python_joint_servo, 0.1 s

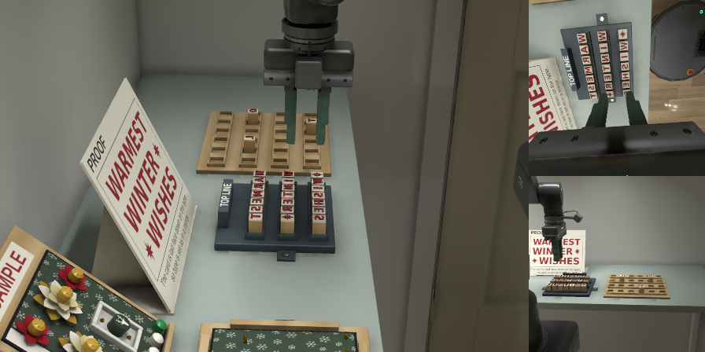R joints -11 33 101 0 46 101, 484 17 145, 0 0 -100, -100 0 0, 27. Torso joints 485. Base. Camera 501 1077 597, 3 -90 -44, -100 -4 1
arm.servo_j([-0.192, 0.574, 1.760, 0.004, 0.802, 1.759])
arm.gripper.move(0.027)
torso.move(0.485)
base.move(0.000, 0.000, 0.000)

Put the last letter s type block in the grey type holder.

arm.servo_j([-0.133, 0.508, 1.680, 0.000, 0.951, 1.703])
